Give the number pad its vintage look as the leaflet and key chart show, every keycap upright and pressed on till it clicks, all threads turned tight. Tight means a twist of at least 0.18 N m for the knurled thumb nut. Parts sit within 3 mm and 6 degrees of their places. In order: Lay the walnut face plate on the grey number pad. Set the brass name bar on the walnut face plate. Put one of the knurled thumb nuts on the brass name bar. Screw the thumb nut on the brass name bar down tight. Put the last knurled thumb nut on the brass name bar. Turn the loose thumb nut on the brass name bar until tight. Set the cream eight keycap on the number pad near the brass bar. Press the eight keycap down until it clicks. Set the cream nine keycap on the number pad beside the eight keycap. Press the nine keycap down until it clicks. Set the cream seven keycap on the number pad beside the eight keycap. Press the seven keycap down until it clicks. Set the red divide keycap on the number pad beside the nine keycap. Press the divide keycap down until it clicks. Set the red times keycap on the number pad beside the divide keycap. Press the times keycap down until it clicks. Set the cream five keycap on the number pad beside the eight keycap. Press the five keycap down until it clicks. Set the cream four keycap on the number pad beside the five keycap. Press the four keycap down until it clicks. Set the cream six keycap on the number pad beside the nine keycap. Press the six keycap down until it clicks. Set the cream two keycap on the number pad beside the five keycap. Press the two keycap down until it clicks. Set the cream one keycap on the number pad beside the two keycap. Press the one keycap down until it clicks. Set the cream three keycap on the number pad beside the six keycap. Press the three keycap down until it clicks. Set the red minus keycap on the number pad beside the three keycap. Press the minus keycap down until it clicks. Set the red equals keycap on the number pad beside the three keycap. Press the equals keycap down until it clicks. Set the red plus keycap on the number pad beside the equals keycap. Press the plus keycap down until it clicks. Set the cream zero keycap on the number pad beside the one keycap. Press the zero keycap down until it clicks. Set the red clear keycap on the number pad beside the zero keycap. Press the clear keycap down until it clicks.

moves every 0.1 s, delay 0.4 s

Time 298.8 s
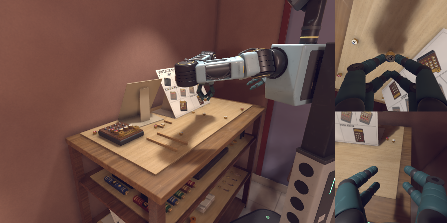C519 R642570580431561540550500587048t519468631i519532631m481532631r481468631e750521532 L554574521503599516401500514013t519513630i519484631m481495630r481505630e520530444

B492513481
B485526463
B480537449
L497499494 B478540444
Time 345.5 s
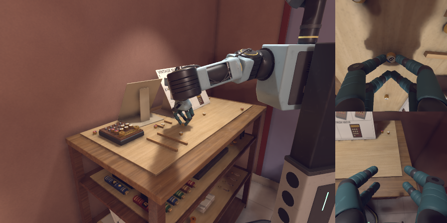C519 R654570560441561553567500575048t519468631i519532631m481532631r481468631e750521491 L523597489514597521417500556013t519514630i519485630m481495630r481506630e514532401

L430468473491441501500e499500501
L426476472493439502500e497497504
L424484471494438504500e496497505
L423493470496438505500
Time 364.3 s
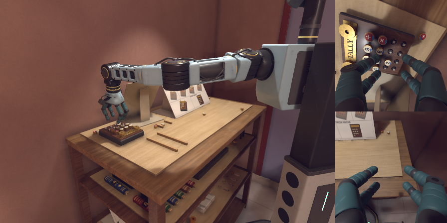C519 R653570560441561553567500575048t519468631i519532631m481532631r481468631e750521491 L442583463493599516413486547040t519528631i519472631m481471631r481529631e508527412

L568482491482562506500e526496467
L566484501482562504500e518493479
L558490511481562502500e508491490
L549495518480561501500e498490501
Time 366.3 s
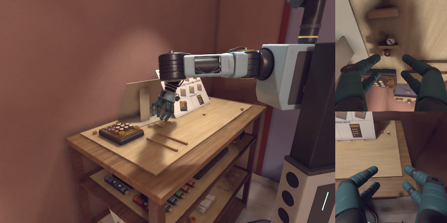C519 R653570560441561553567500575048t519468631i519532631m481532631r481468631e750521491 L492588482464590475569508428040t519528631i519472631m481471631r481529631e505522421

hold
L501508500500503501500t500495500i500506500m500506500r500495500
L501517501500505501500
L501522501500505501500r500495500
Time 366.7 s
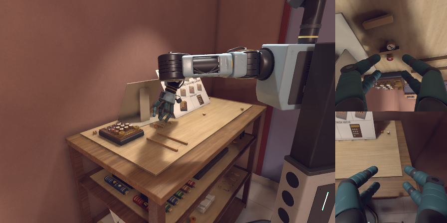C519 R654570560441561553567500575048t519468631i519532631m481532631r481468631e750521491 L492591485463589474557500418040t519528631i519472631m481471631r481529631e504523425

L500521500t500495500i500506500m500506500r500495500
L500515499500502500500t500495500i500506500m500506500r500495500
L500508499i500506500m500506500r500495500
Lt500495500i500506500m500506500r500495500
Lt500496500i500506500m500506500r500495500
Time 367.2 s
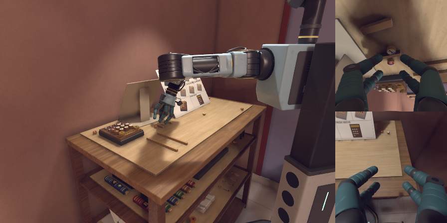C519 R654570560441561553567500575048t519468631i519532631m481532631r481468631e750521491 L492594485462589475555500416032t519524631i519476631m481476631r481525631e504523426

Lt500501500i500506500m500506500r500495500
Lt500501500i500506500m500506500r500495500
Li500501500m500506500r500495500
Li500500499m500506500r500495500
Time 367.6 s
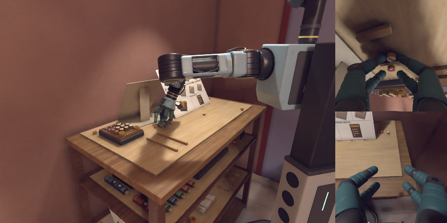C519 R654570560441561553567500575048t519468631i519532631m481532631r481468631e750521491 L492598486461589476553500415020t519519631i519483631m481482631r481519631e504524427

Li500499499m500506500r500495500
Lm500505500r500495500
Lr500495500
Lr500495500
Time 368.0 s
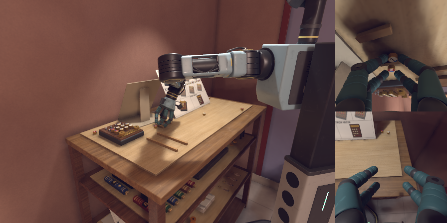C519 R654570560441561553567500575048t519468631i519532631m481532631r481468631e750521491 L492599486461589476553500415016t519520631i519487632m481488631r481514631e504524427

Lt500497499i500506498m500506497r500495498
Lt500492497i500513495m500513493r500489494
Lt500487495i500520491m500520489r500482490
Lm500519489r500482490
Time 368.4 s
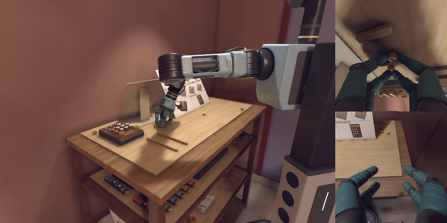C519 R654570560441561553567500575048t519468631i519532631m481532631r481468631e750521491 L492599486461589476553500415018t519519631i519486631m481494632r481509631e504524427

L500499500t499487495
L500496500
L502493499503495501500
L506491497508487503500
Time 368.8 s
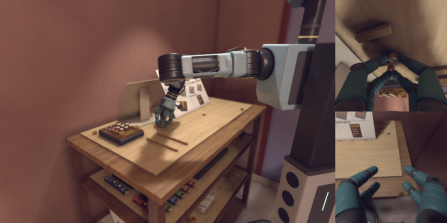C519 R654570560441561553567500575048t519468631i519532631m481532631r481468631e750521491 L492599485461589476553500415014t519519630i519489630m481496631r481507631e504524427

L510491495515475505500
L515492492522463507500t500490497i500514494m500516492r500485492
L517493489527453508500t500494498i500508496m500510495r500491495
L516494487530446508500t500492498i500511496m500512494r500489495
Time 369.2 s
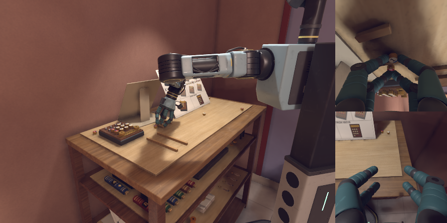C519 R654570560441561553567500575048t519468631i519532631m481532631r481468631e750521491 L492598485461589476554501416013t519518630i519489630m481496631r481507631e504523427

L512494485532443506500t500491497i500513494m500514492r500487493e508497469
Re500501500 L506495484532441505500t500490497i500515493m500516491r500485492e512499465
L499494482532440503500t500489496i500518492m500518490r500483491e514499461
L492493480531440501500r500482491e517499459
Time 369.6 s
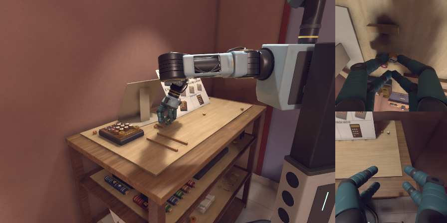C519 R653570560441561553567500575048t519468631i519532631m481532631r481468631e750521491 L495596484462591481574517436013t518518630i519489631m481496631r481507631e505522421

L482490477531440499500e522500456
L472488475530440497500e527504455
L461485473529440495500e528508458
L452483472529440493500e527512465
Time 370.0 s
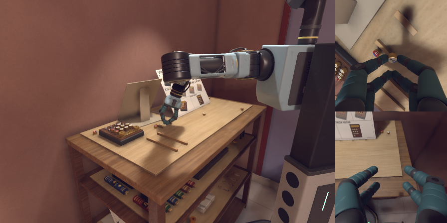C519 R654570560441561553567500575048t519468631i519532631m481532631r481468631e750521491 L499594479466594492593535511013t518517630i519488631m481496631r481507631e508521410

L444482472528440491500e522513474
L438482474527440489500e514515485
L436483477526440487500e506516495
L437485483526440485500e498514504
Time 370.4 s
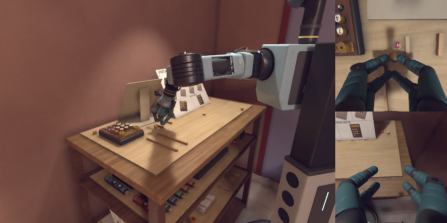C519 R654570560441561553567500575048t519468631i519532631m481532631r481468631e750521491 L491590472470595503562517576013t518517630i519488631m481496631r481507631e516522396

L443488491525440482500i499518492e491511512
L450492500524441480500e486508518
L459496509522441478500i499518492e483507523
L468500517521442475500i499518492
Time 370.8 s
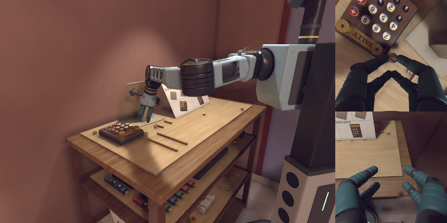C519 R654570560441561553567500575048t519468631i519532631m481532631r481468631e750521491 L474585465476596513508489599013t518517630i519488631m481496631r481507631e522527390

L477504524520444473500i499518492
L484507528518447472500i499518492
L491509528515454475500i499518491
L496509524511464480500i498518491e490500517
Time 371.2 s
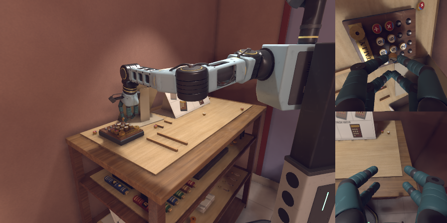C519 R653570560441561553567500575048t519468631i519532631m481532631r481468631e750521491 L454582463485595528434469568013t518518630i519488631m481496631r481507631e518530395

L499507517507476486500i498518491e495502511
L500504509504487492500i498518491
L501501503t501490497i498515493m500515492r500485492
Lt501494498i498509496m500510495r500491495
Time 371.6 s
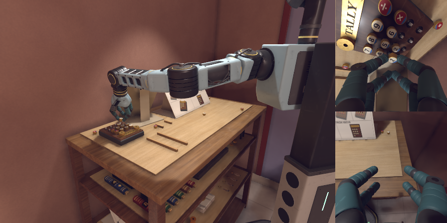C519 R653570560441561553567500575048t519468631i519532631m481532631r481468631e750521491 L448584472493591541401488511013t518518630i519488631m481496631r481507631e512530403

Lt500496499i498507497m500508496r500493497
Li498508497
Li498508497
L502501499i498508497
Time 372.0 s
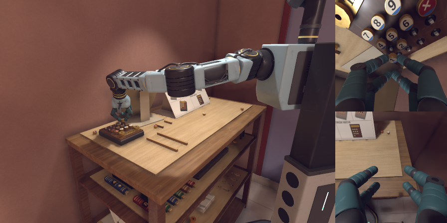C519 R653570560441561553567500575048t519468631i519532631m481532631r481468631e750521491 L447586476495589545401500489013t518518630i519488631m481496631r481507631e511530406

L504503499501501501500i498508497
L504506499i498508497
L503508499i498508497
L502509499i498508497
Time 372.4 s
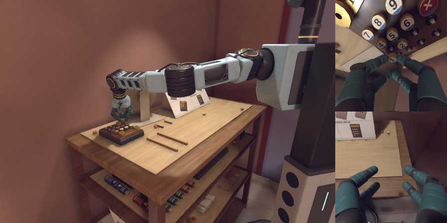C519 R653570560441561553567500575048t519468631i519532631m481532631r481468631e750521491 L447586476495589545401500489014t518518630i519488631m481496631r481508631e511530406

L501508499i498508497
L501505499i498508497
Li498508497
Li497508497
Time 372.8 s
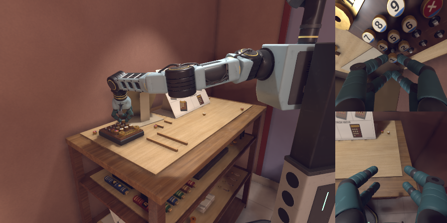C519 R653570560441561553567500575048t519468631i519532631m481532631r481468631e750521491 L448588476495589546401500490014t518518630i519488631m481496631r481508631e511531405

L501500499i497508497
Lt501494498i497510496m500510495r500490495
Lt501492498i497512495m500512494r500488494
Lt500496499i499506498m500506497r500494497
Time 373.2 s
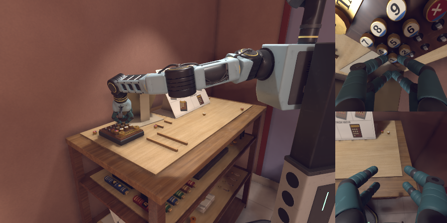C519 R653570560441561553567500575048t519468631i519532631m481532631r481468631e750521491 L448590476495589546401500490014t518518630i519488631m481496631r481508631e511531406

L501499499t499500500i500499500m500499500r500501500
Lt499502500i500497500m500498500r500503500
Lt500504500i500495500m500496500r500504500
L501497499t500508500i500491500m500488500r500512500
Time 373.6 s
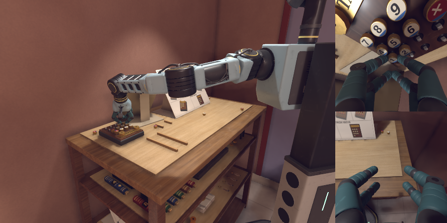C519 R653570560441561553567500575048t519468631i519532631m481532631r481468631e750521491 L448590476495589546400500490014t519518630i519488631m481496631r481508631e511531406

L501495499t500509500i500490500m500484500
L500491499t500508500i500494500
L499487499t500501500r500505500
L494486499t500495500
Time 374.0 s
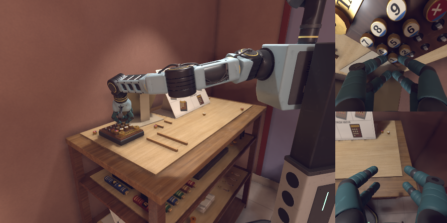C519 R653570560441561553567500575048t519468631i519532631m481532631r481468631e750521491 L448590476495589546400500490018t518520631i519486631m481494631r481510631e511531406

L487489498t500493500
L484493498
L484497498
L489500498
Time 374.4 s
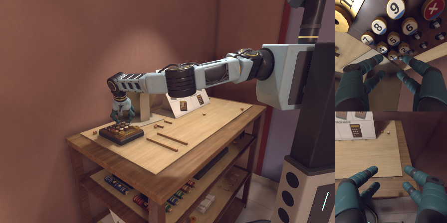C519 R653570560441561553567500575048t519468631i519532631m481532631r481468631e750521491 L448588476495589546401500490035t518529631i519478631m481479631r481521631e511530405

L494502498
L498508499
L500517503
L500521504
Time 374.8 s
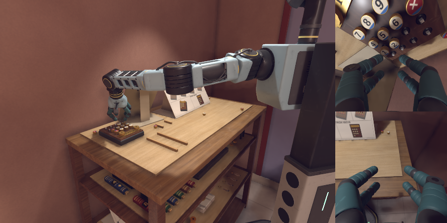C519 R653570560441561553567500575048t519468631i519532631m481532631r481468631e750521491 L444586476495589546400500490028t518522631i519478631m481478631r481522631e509529409

L500519503i500500501
L498508500i500498503
L496489498i500495505e502503493
L495480496i500493505e503504491
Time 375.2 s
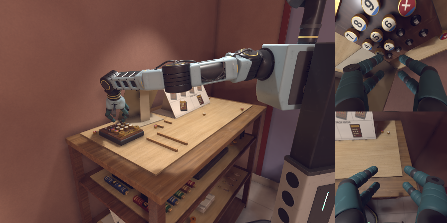C519 R654570560441561553567500575048t519468631i519532631m481532631r481468631e750521491 L441587476496589546400500490027t518522631i519478630m481478631r481522631e509528411

L497481497i500493504
Li500498501
Li500501499
L503496499
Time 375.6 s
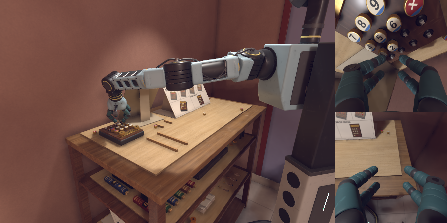C519 R654570560441560553567500575048t519468631i519532631m481532631r481468631e750521491 L442588476496589545400501490024t518522631i519482629m481478631r481522631e508528412

hold
R500499499499500499500 L502499499t500507500i500494499m500493500r500507500
R504495495495500494500 L510493496499500500500i500493500
R509490490489500488500 L523486493i500494500
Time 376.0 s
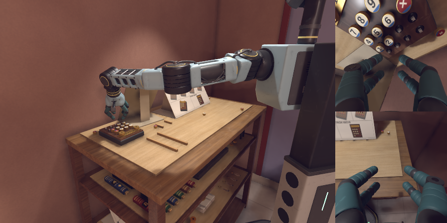C519 R653570560441561553567500575048t519468631i519532631m481532631r481468631e750521491 L441583475495589546401500490029t518522631i519477632m481478631r481522631e509529410

R516483483481500479500 L542481491497500500500
R520477476474500471500 L559481493496500500500m500499500r500501500e525509460
R524472470468500464500 L572484502495500500500e525507463
R525469466465499461500 L577488513494500500500e521503471
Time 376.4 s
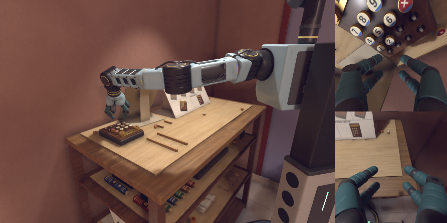C519 R654569560442563552567500574048t519468631i519532631m481532631r481468631e750521491 L442583475495589546400500490036t518527631i519474631m481474631r481526631e509529409

R525468466466499462500 L577493526493500499500e509497487
R523470469469499465500 L575496537492500499500e497494503
R519476475475500472500 L572499545491500498500e486492517
R515482482481500479500 L570500550491501498500
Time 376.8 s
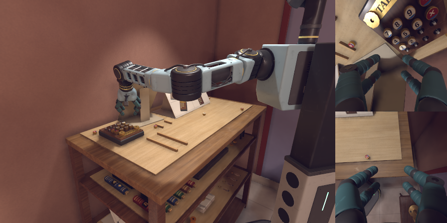C519 R660564554463587534567500574048t519468631i519532631m481532631r481468631e746515497 L458577473494591542401498490041t518529631i519472631m481471631r481529631e516531397

R509490489489500487500 L568501553491501498500
L567501554492501498500
R503498497498500497500 L568500554492500498500
L568500552492500498500
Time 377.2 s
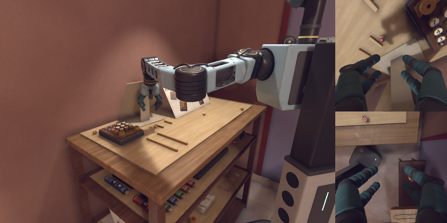C519 R668555543500600500566500575048t519468631i519532631m481532631r481468631e736504508 L482575484494594534401497489041t518529631i519472631m481471631r481529631e517530396

L568497546493500498500
L564496537493500497500
L554494525
L541494514497501498500
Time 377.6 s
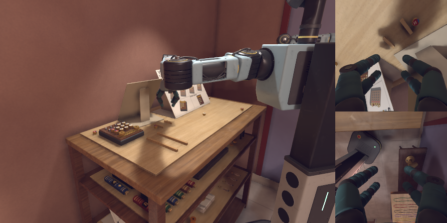C519 R670552540511599491566500575048t519468631i519532631m481532631r481468631e732501510 L503576501495597524401498490041t518529631i519472631m481471631r481529631e508525411

L525495505
L513497501499501499500
hold
hold
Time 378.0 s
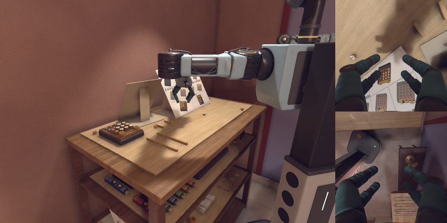C519 R670552540512599490566500575048t519468631i519532631m481532631r481468631e732501510 L524575514497599516401499489041t518529631i519472631m481471631r481529631e504520432

hold
B501499499
B506494493
B515483481
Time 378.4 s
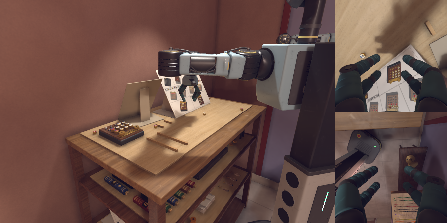C519 R670552540511599490566500575048t519468631i519532631m481532631r481468631e732501510 L530574516498599515400499490041t518529631i519472631m481471631r481529631e503520436

B525472467
R506503505 B533463457
B537458453
B537458453
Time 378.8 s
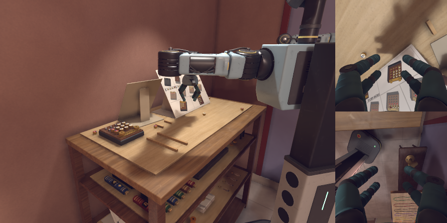C519 R671552540512599490567499574048t519468631i519532631m481532631r481468631e733501511 L531574517499599515400500491041t518529631i519472631m481471631r481529631e504520438

B532464458
B524473468
B514484482
hold
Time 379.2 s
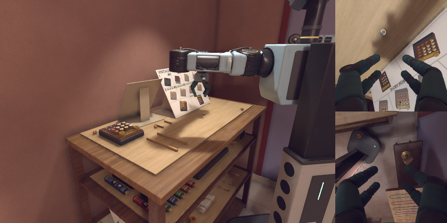C519 R696553551510599489575500566048t519468631i519532631m481532631r481468631e754501514 L554574544500599514400500503041t518529631i519472631m481471631r481529631e517519469

hold
hold
hold
hold
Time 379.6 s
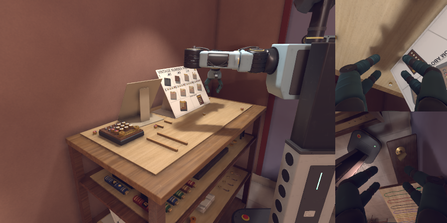C519 R718553558508599488581500558048t519468631i519532631m481532631r481468631e771501515 L576574565501599514401499512041t518529631i519472631m481471631r481529631e531520492

hold
hold
hold
hold
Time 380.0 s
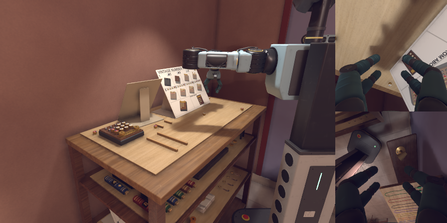C519 R716552557509599488581499558048t519468631i519532631m481532631r481468631e770501515 L574574564502599515401500512041t518529631i519472631m481471631r481529631e531520493

hold
hold
hold
L507500511501496503500
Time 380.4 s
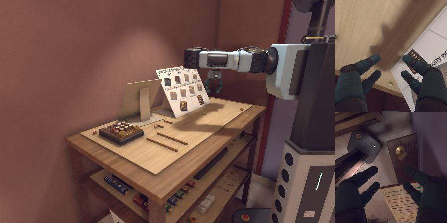C519 R717553558509599488581500558048t519468631i519532631m481532631r481468631e770501515 L575574564502599514401500512041t518529631i519472631m481471631r481529631e531520493

L514502525502493506500
L523504546503489508500
L529507562504487509500
L530510574504487509500
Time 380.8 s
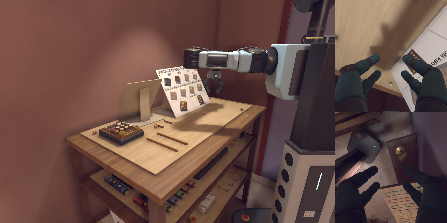C519 R716552558509599488581500558048t519468631i519532631m481532631r481468631e770501515 L575574564502599514401500512041t518529631i519472631m481471631r481529631e531520493

L528513579505489507500e551498572
L522515582505492504500e553502561
L514518581505495500500e554507552
L500523575506498495500
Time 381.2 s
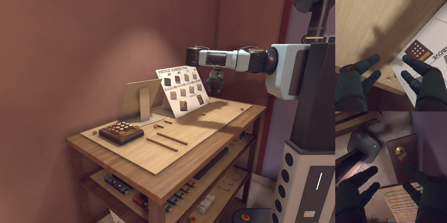C519 R716552558509599488581499558048t519468631i519532631m481532631r481468631e770501515 L580575577493598516400492502041t518529631i519472631m481471631r481529631e536518508

L488527566506499491500
L480528547506500490500
L478525528506500492500
L483516512505501495500
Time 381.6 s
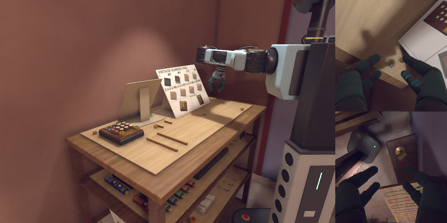C519 R717553558509599488581500558048t519468631i519532631m481532631r481468631e770501515 L588580603486597518401487491041t518529631i519472631m481471631r481529631e553518530

hold
L496502500502500499500
hold
hold
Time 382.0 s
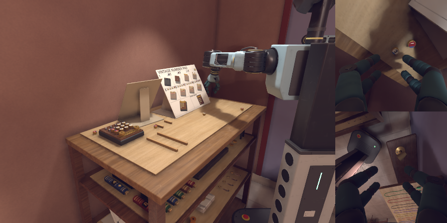C519 R717552558509599488581500558048t519468631i519532631m481532631r481468631e770501515 L584589621495597522401497490041t518529631i519472631m481471631r481529631e563524536

hold
hold
hold
L499500498
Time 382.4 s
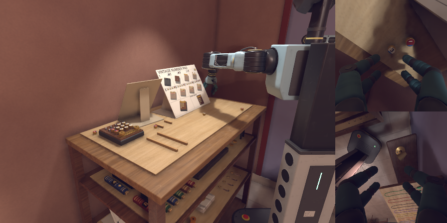C519 R717552558509599488581500558048t519468631i519532631m481532631r481468631e770501515 L581591623497597525400500491041t518529631i519472631m481471631r481529631e562526536

hold
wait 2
L500508499t500496500i500505500m500505500r500495500
L500516500
L500521500t500496500r500495500
